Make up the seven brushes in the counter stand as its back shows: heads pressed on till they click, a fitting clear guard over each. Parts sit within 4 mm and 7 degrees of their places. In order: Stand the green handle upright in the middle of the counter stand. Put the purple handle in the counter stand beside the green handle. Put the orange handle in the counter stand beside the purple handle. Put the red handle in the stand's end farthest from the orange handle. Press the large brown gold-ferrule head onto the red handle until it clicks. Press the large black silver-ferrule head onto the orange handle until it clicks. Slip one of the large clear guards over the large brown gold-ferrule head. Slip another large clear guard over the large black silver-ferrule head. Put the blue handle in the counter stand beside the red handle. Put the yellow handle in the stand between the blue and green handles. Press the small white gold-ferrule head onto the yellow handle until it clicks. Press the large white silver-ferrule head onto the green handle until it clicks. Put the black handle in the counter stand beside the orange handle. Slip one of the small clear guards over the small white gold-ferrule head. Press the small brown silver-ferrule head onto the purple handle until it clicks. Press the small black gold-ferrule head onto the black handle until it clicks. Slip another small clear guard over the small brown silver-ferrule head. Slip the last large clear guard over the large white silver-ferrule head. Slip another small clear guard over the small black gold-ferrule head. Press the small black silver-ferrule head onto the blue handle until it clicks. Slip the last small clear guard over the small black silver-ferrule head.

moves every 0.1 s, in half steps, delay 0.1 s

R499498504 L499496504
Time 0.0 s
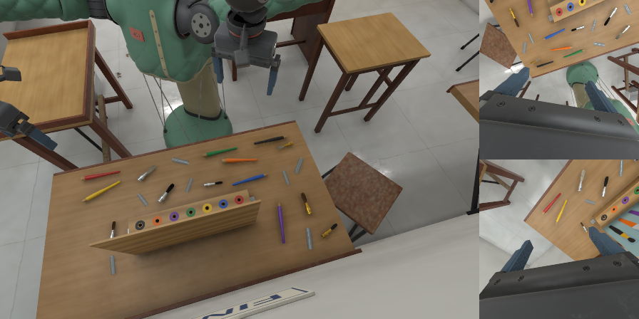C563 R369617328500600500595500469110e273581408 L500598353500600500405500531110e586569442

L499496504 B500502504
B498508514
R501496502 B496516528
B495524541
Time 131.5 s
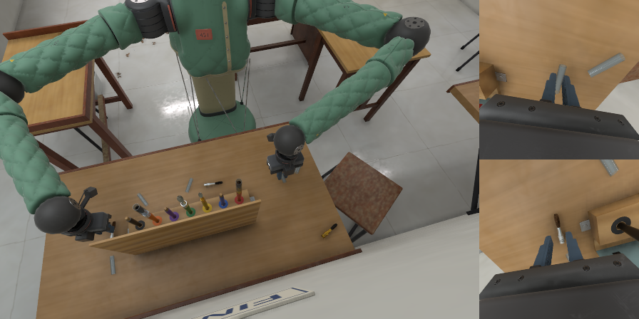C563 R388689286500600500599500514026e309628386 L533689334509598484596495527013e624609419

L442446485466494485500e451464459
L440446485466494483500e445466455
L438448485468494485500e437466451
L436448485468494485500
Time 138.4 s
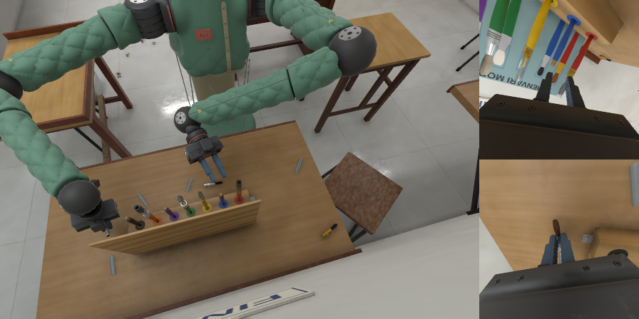C563 R388689289483597482585523547008e307628388 L483660320548526416580527554026e569597386

R510476512488470520500e504490496 L560514515509490536500
R512474512488468520500 L564514509509488536500
R514474514490470520500 L560514505509488534500
R516476516490470522500 L564514501511486534500
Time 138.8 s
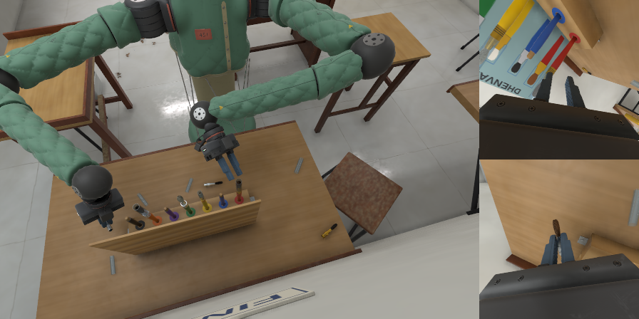C563 R390684291475592469568540562008e306626389 L496664322545543422566542562026e587605392

R518476514490470522500 L564514495511486534500
R518474514490470522500 L566514491511484534500e563544535
R520474514490470524500 L566512489511484534500e559538537
R522476514490472524500 L564512487511482532500e553536535
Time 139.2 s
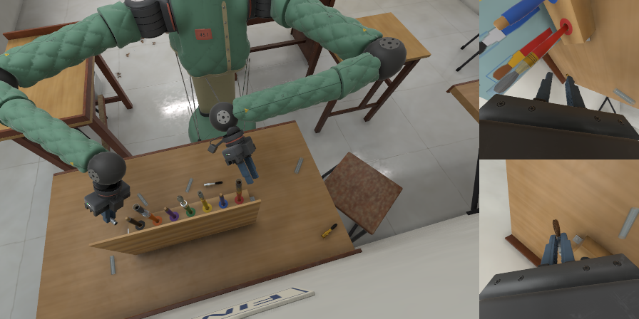C563 R394679294468583455542555572008e307624389 L511668320539562432545552573026e606616402

R524476514490472524500e514490486 L568512483513482532500
R524474514490472524500 L566512479513480530500
R526476514490472524500 L568512477513480530500
R528478514492472526500 L566514475512478528500
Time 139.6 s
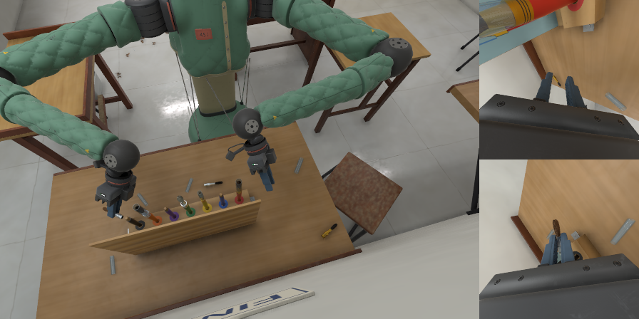C563 R398675297464575444519565574008e307622388 L523671316534575443524552582026e614620408

R528476512492472526500 L566514473512478528500
R530476511490474526500 L564514471514476528500
R530476513490474526500 L564514471514476526500
R532476513490474528500 L565514467514476524500
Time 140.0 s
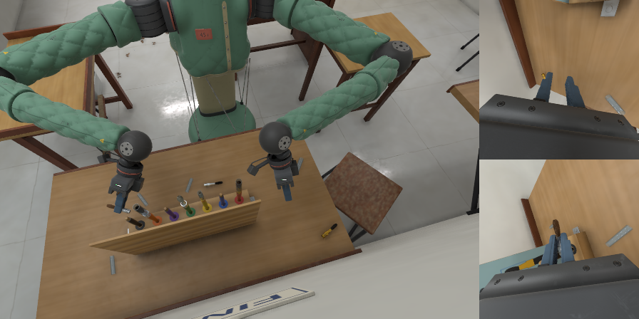C563 R405670299464562431487571570008e310620386 L539674309525587458496544590026e621628414

R532476511490474528500e524486480 L563516467514476524500
R532478509491476530500 L563514467516474522500
R534476509491476530500 L563516465518472522500
R534476509491476530500 L559516465518472522500e484516484
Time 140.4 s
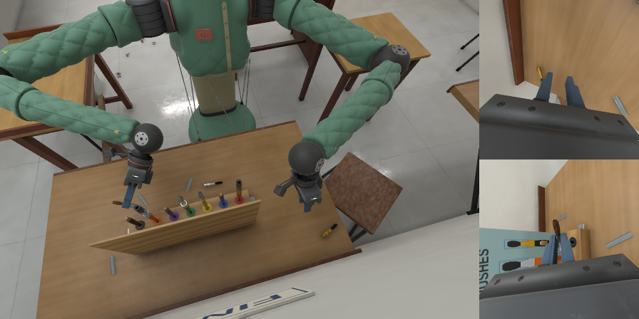C563 R411667301465551421463570562008e312618384 L550678302517594471475532591026e622632415

R534478507491476530500 L557518465518472520500
R532478507490478528500 L555516467516474516500
R534480507491478530500 L555520467518474516500
R536478505491478532500 L557522465518474516500
